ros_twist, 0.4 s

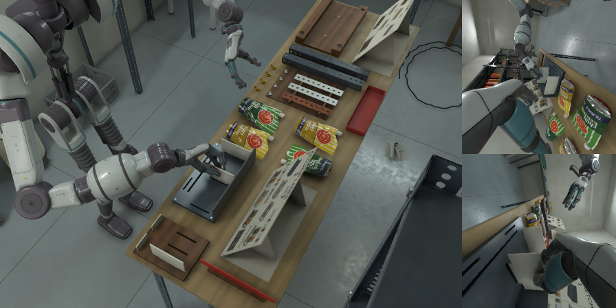R 678 -2 76, 72 10 -68, -2 99 13, 0, tips 21 49 153, 30 67 154, 6 70 154. L 593 396 206, 76 -1 -65, 0 100 -1, 119, tips 21 14 152, 30 -130 154, 6 -130 154. Base. Camera 1216 -812 1499, -30 51 -81, 87 50 -1

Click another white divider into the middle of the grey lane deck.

right_twist: {linear: {x: -0.001, y: -0.001, z: 0.004}, angular: {x: 0.00, y: -0.01, z: 0.00}}
right_gripper: {position: 0.000}
right_thumb: {thumb_x: 0.000, thumb_y: 0.000, thumb_z: 0.000}
right_index: {index_x: 0.000, index_y: 0.000, index_z: 0.000}
right_middle: {middle_x: 0.000, middle_y: 0.000, middle_z: 0.000}
left_twist: {linear: {x: 0.000, y: 0.000, z: 0.000}, angular: {x: 0.00, y: 0.00, z: 0.00}}
left_gripper: {position: 0.119}
left_thumb: {thumb_x: 0.000, thumb_y: 0.000, thumb_z: 0.000}
left_index: {index_x: 0.000, index_y: 0.000, index_z: 0.000}
left_middle: {middle_x: 0.000, middle_y: 0.000, middle_z: 0.000}
cmd_vel: {linear: {x: 0.000, y: 0.000}, angular: {z: 0.000}}
